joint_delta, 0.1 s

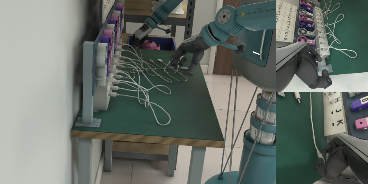R joints 66 85 -111 69 21 18 33, 393 -655 19, 22 -37 -90, 86 50 0, 1, tips 18 35 106, 18 57 108, 6 45 63. L joints 112 60 -120 122 61 -29 -9, 498 191 201, 48 12 -87, -22 97 1, 18, tips 17 -24 106, 17 -70 108, 7 -44 75. Torso joints 292. Base. Camera 940 1234 605, -27 -88 -39, -96 27 6

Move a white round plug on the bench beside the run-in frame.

R465474513465554515457499t500504498i501495498m500500500 L500500500500500500500499t500500500i500500500m500500500 B500500500
